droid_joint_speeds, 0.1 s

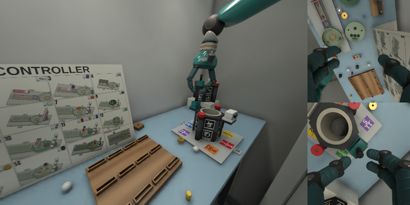R joints 19 118 -30 102 123 -65 -35, 337 -515 190, 3 13 -99, 82 56 9, 24, tips 0 -21 145, 12 20 146, -12 20 147. L joints 101 59 -70 95 -77 97 29, 479 165 287, 0 0 -100, 87 -50 0, 62, tips 0 40 145, 12 -39 146, -12 -39 146. Torso joints 476. Base. Head -46 20. Camera 173 -67 290, 65 -67 -34, -72 -70 0

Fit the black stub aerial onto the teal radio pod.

[0.12, 0.27, -0.06, 0.07, 0.26, -0.05, -0.08, 0.81, 0.000, 0.000, 0.000, 0.000, 0.000, 0.000, 0.000, 0.000, 0.000, 0.00, 0.00, 0.00, 0.01, 0.00, 0.00, 0.00, 0.50, 0.000, 0.000, 0.000, 0.000, 0.000, 0.000, 0.000, 0.000, 0.000, 0.000, 0.000, 0.000, 0.00, 0.00, 0.00]
